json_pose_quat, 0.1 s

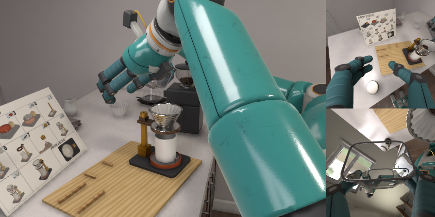R 525 -57 372, -25 85 -46, -68 -50 -54, 80, tips 0 -51 145, 12 47 146, -12 46 147. L 422 283 424, 70 -24 -67, -35 -94 -2, 35, tips 0 27 145, 12 -26 147, -12 -26 146. Base. Camera 133 716 579, 40 -85 -35, -91 -42 -1
{"right": {"position": [0.525, -0.057, 0.372], "rotation": [0.429, -0.813, 0.262, 0.294], "gripper": 0.080, "thumb": [0.000, -0.051, 0.145], "index": [0.012, 0.047, 0.146], "middle": [-0.012, 0.046, 0.147]}, "left": {"position": [0.422, 0.283, 0.424], "rotation": [0.063, 0.900, -0.164, 0.399], "gripper": 0.035, "thumb": [0.000, 0.027, 0.145], "index": [0.012, -0.026, 0.147], "middle": [-0.012, -0.026, 0.146]}, "base": [0.000, 0.000, 0.000]}

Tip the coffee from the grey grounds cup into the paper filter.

{"right": {"position": [0.531, -0.041, 0.387], "rotation": [0.361, -0.876, 0.263, 0.181], "gripper": 0.065, "thumb": [0.000, -0.025, 0.142], "index": [0.012, 0.025, 0.144], "middle": [-0.012, 0.026, 0.145]}, "left": {"position": [0.421, 0.284, 0.424], "gripper": 0.036}}
